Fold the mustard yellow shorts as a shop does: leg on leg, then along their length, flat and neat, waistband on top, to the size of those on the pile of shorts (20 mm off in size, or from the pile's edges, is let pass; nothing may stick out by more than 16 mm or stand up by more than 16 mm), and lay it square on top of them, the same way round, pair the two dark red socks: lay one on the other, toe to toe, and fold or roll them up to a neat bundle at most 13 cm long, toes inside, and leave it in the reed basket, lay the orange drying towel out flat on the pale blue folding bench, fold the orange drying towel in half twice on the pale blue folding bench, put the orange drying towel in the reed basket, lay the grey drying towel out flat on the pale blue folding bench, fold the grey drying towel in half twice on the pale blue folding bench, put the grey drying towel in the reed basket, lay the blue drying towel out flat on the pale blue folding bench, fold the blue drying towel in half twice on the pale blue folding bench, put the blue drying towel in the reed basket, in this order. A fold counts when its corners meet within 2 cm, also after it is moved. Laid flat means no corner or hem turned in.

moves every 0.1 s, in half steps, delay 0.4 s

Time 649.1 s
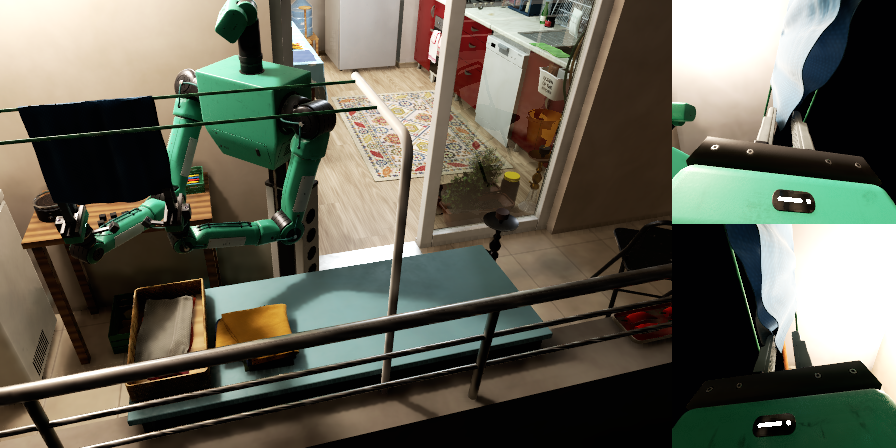C536 R322681531504402479483479596024e355744629 L386681547504402480514520403022e460759608

R497498523512496503500 L497498521507508499500e509502510
R499496522512496503500 L497498521509510500500e504502515
R499496522510498502500 L497496521508510501500e506502511
R497496521510498502500 L497498521506510501497e508502508
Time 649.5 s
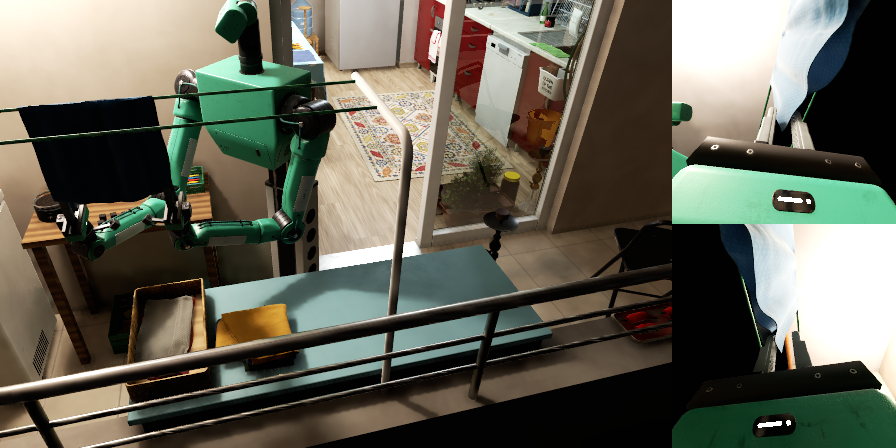C536 R321681533505403475481474595024e354746633 L385681549503403477510524403022e461760609

R497496521510498502500 L497498521506510501500e506502511
R497496521507498503500 L497496521506508501500e502502514
R499496517504500502500 L500496515504506500500
R501498512502500501500 L502498510
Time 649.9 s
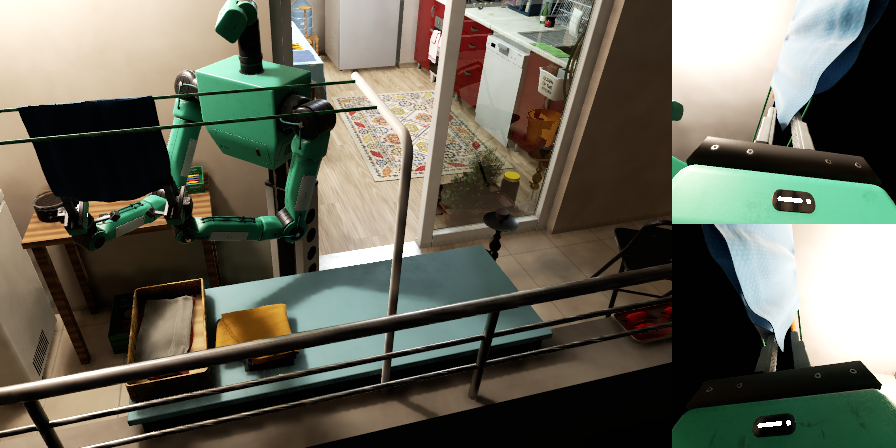C536 R320680537507406467480466592021e351749641 L384681553501404471503529404022e463760612

R503498503502500501500 L502500505502502501500
hold
hold
R504496502
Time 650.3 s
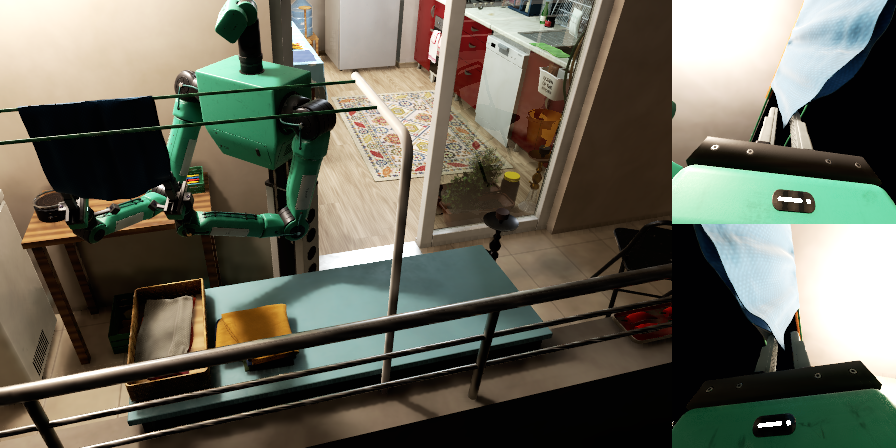C536 R319680542509408461479460589021e348751647 L383680557499406466497534406019e464761615

hold
hold
hold
hold
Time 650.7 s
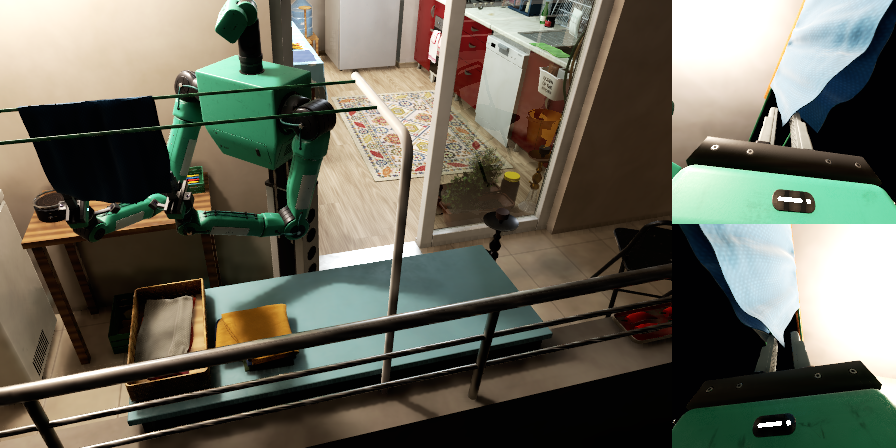C536 R319680542509409460479459589021e348752648 L383680558499406465496535406019e464761616

hold
hold
hold
hold
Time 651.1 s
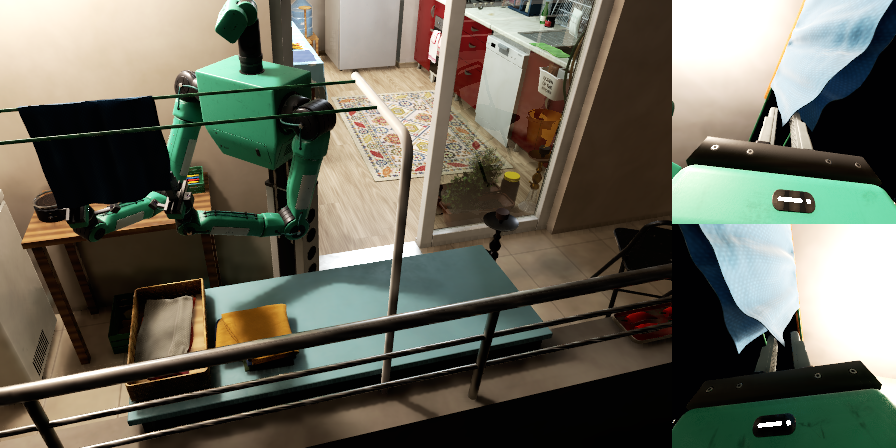C536 R319680542509409461479460589021e348752648 L383680558499406466496534406019e464761616

hold
hold
hold
hold
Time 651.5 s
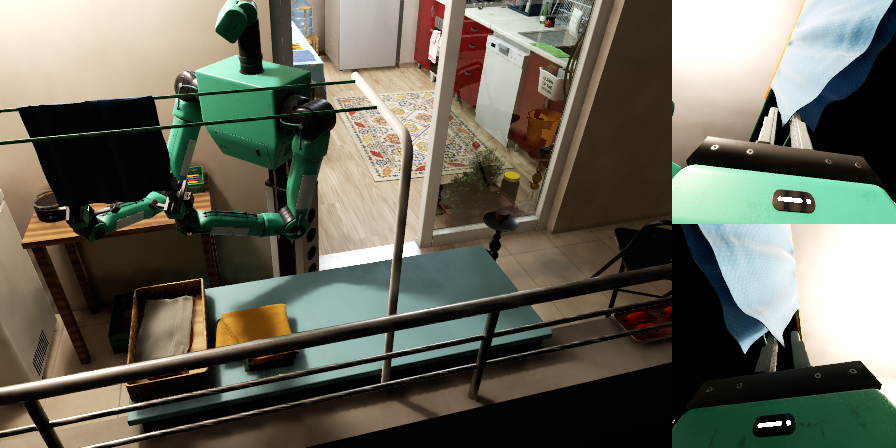C536 R319680542509409461479460589021e348752648 L383680558499406466496534406019e464761616

hold
hold
hold
hold
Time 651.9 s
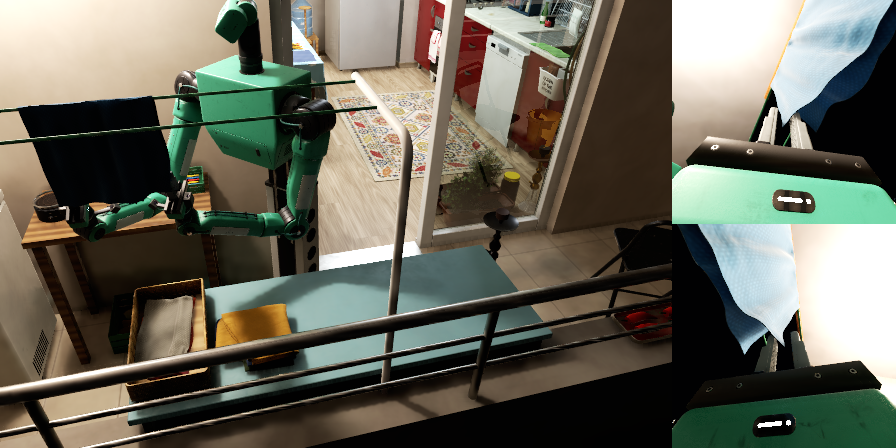C536 R319680542509409461479460589021e348752648 L383680558499406466497534406019e464761616

hold
hold
hold
hold
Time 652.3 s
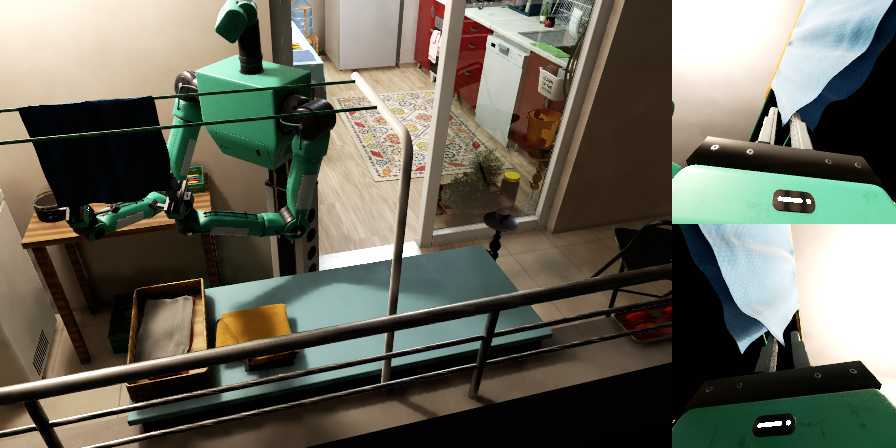C536 R319680542509409461479460589021e348752648 L383680558499406466496534406019e464761616

hold
hold
hold
hold
hold
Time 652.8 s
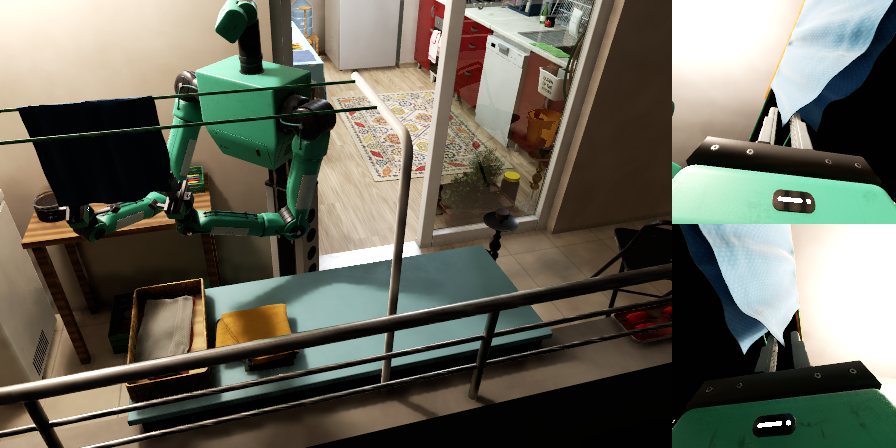C536 R319680542509409461479460589021e348752648 L383680558499406466496534406019e464761616

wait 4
R504496502500500500497 L503496499
R504496500500500500495 L501494498500500500496
R505494498 L501492498
R505494498 L501492498
hold
hold
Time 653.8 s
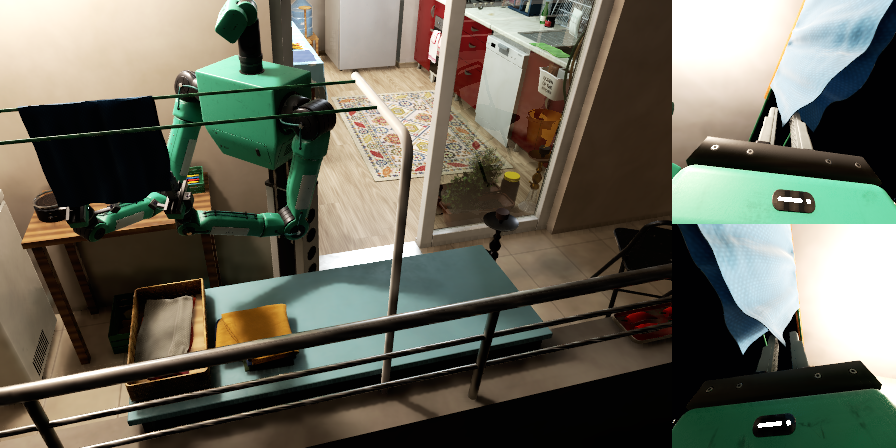C536 R319679542509409461479459589016e348752648 L383680558499406466497534406019e464761616

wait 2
R504498502500500500493 L504498502500498500492
L504498502500498500492
L502500501499500502496
L502500501499500502504
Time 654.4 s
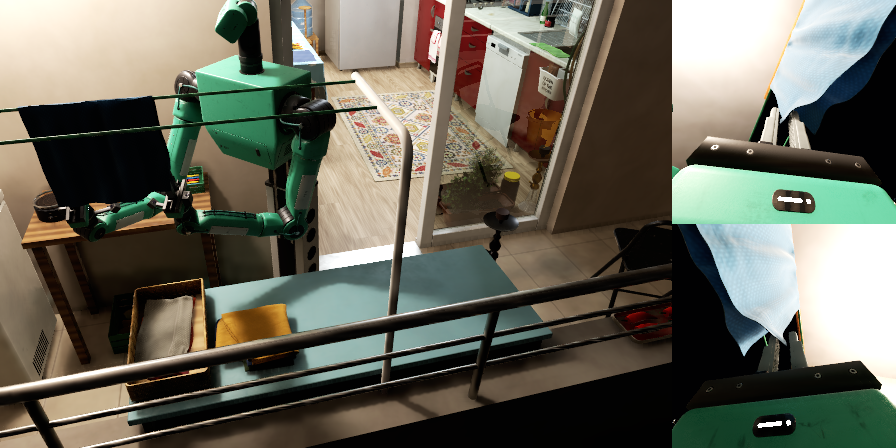C536 R319679541509409461479460589016e348751647 L383679557498406466497534406015e463761616

R502498501500500500495 L504498502500500500495
hold
R504496502 L504498502
hold
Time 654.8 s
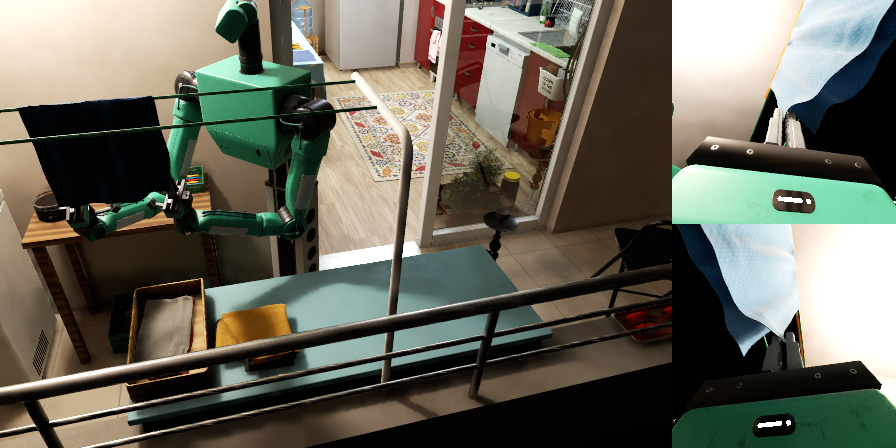C536 R320679541509409461479459589007e348751647 L383679557499406466497534406008e463761616

hold
hold
hold
hold
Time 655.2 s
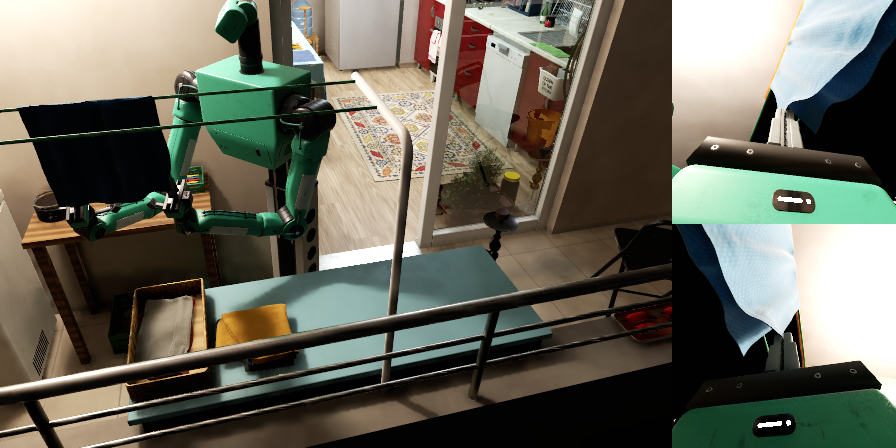C536 R319679541509409460479459589002e348751647 L383679557499406466497534406002e463761616

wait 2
R503494508504502502500 L506494505503506499500
R503488517507504503500 L509490509507510499500
R503484528510506502500 L511484514512514499500e518502508
R502482534512506503500 L514480517513516499500e521502512
R502480534512508503500 L515482515516518498500e517502525
